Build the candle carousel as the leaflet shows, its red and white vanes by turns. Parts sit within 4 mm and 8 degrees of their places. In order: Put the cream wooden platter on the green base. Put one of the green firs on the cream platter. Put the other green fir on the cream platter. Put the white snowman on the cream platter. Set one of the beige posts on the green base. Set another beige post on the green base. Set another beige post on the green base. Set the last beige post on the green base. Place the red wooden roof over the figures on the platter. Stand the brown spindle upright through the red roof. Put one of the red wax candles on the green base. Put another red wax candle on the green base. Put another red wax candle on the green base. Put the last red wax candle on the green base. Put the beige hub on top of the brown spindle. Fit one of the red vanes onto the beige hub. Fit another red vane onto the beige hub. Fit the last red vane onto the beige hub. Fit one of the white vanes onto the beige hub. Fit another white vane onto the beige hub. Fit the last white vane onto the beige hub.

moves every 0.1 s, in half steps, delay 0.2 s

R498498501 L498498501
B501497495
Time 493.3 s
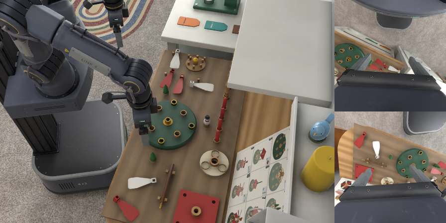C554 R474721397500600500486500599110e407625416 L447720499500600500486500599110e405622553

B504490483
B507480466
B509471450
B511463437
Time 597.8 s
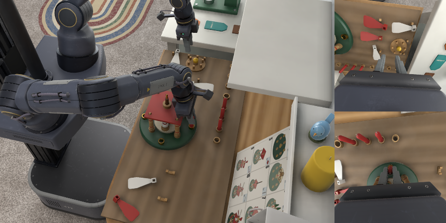C554 R513759429523597494474500403013e451665383 L512741503513599497525500597028e450631528

hold
R499488498 L502496490497504499500
R499470498 L507494474496508497500
R499446498 L515494450495516494500
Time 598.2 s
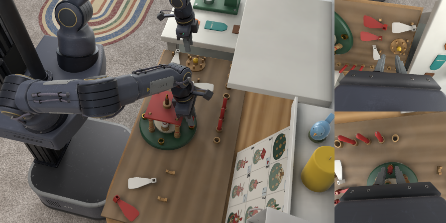C554 R513759428523597494474500403026e451664382 L512741503513599497525500597028e450631528

R497426499 L524496423492524493500
R489412492504514498500 L534500402491528491500
R476402479508538498500e454450480 L540504388490532489500
R461410459515562499500 L542508378489532488500
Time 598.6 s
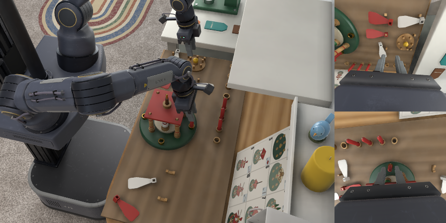C554 R513747428523597494474501404026e446657382 L516740492516598490537503593028e454633525

R448430446520578499500 L542510378489532488500
R441452436521588498500 L541512376488530486500
R435468432520592499500 L542514378490530485500
R434482430520590499500 L541516381490530485500
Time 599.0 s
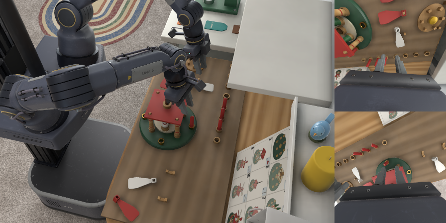C554 R505731420522597495434511425026e432645375 L525743467520596479557506582028e464640517

R432490431520590499500 L541516381492530484500
R431496430520592499500 L538520389491528482500
R431502430518590500500 L535520400492526484500
R434506430518588500500 L527520428494518487500
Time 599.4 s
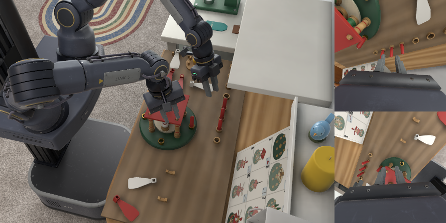C554 R491727406520598495403519482026e416636372 L533746442525592468574503567028e473650506

R432510431517588498500 L518518451496510491500
R431512430515590499500 L508514476497504495500
R431514430516588501500 L503506492499502498500
R431518430516590501500
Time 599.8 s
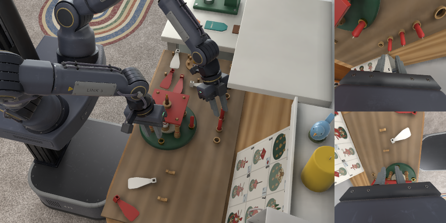C554 R478729391518598496412518545026e402630372 L538751428527588462581500558028e478657500

R432520431515588499500
R431524430513590500500
R433526429513590500500
R439526437513584500500
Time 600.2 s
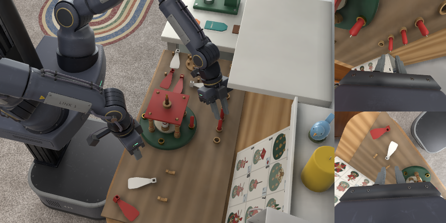C554 R464733376516599496457510590026e391627374 L539751428527588462581500558028e478658500

R444524443511578499500
R455522455509560500500
R468518471504536500500
R480514483503518501500
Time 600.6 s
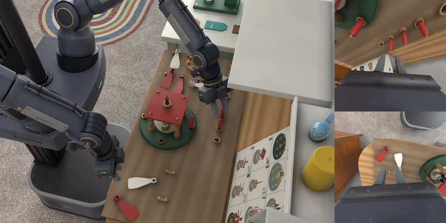C554 R452738364514599496514502599026e387626375 L539751428527588462581500558028e478658500

hold
hold
hold
hold
